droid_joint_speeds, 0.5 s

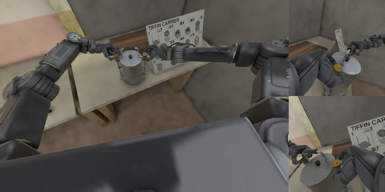R joints 83 52 -108 102 19 -10 135, 578 -90 193, 6 84 -55, 100 -8 -1, 10, tips 10 24 88, 15 55 94, 6 38 53, -8 36 47, -18 35 43. L joints 67 22 -68 43 132 -72 -21, 594 57 192, -58 -61 -54, -72 70 0, 11, tips 18 -22 93, 15 -53 90, 5 -38 52, -9 -35 48, -18 -35 43. Torso joints 767. Base. Camera 118 -11 617, 45 -8 -89, -17 -98 0

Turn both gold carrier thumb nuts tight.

[0.00, 0.00, 0.00, 0.00, 0.00, -0.01, 0.01, 0.82, -0.015, -0.042, 0.013, -0.007, 0.047, 0.030, 0.000, 0.000, 0.000, 0.000, 0.000, 0.000, 0.000, 0.000, 0.000, 0.00, -0.01, 0.00, -0.03, 0.00, -0.01, -0.01, 0.80, 0.004, 0.049, 0.027, -0.008, -0.042, 0.018, 0.000, 0.002, 0.002, 0.002, 0.002, 0.002, -0.001, 0.002, 0.002, 0.000, 0.000, 0.000, 0.000]
